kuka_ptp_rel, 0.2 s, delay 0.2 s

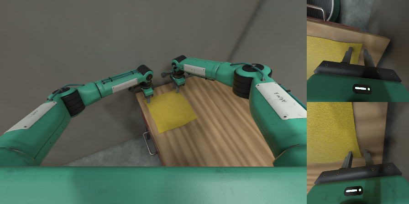R joints 74 14 -105 49 -88 69 -77, 725 -149 819, -5 -2 -100, 92 39 -6, 36. L joints 60 13 -80 66 66 -81 -15, 644 41 818, -5 -2 -100, 92 39 -6, 36. Torso joints 730. Base. Head 0 54. Camera 130 0 1511, 58 0 -82, 0 -100 0

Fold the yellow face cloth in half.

R: PTP_REL {A1 -0.15, A2 -0.19, A3 0.03, A4 -0.47, A5 0.03, A6 -0.06, A7 -0.27}
L: PTP_REL {A1 -0.09, A2 0.03, A3 0.00, A4 -0.11, A5 -0.04, A6 0.10, A7 -0.12}
